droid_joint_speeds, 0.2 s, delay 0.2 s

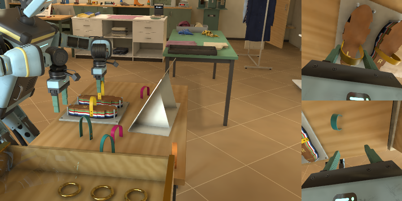R joints 130 74 -99 125 -84 91 -129, 400 -342 164, 0 0 -100, 0 -100 0, 76. L joints 105 26 -81 108 82 -97 83, 450 70 106, 0 -1 -100, 4 -100 1, 65. Torso joints 406. Base. Camera 902 -1458 636, -11 93 -35, 99 12 2

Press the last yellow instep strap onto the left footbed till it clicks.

[0.00, 0.00, 0.00, 0.00, 0.00, 0.00, 0.00, 0.31, -0.05, 0.00, -0.03, -0.01, -0.06, 0.04, -0.01, 0.52, 0.000, 0.000, 0.000, 0.00]
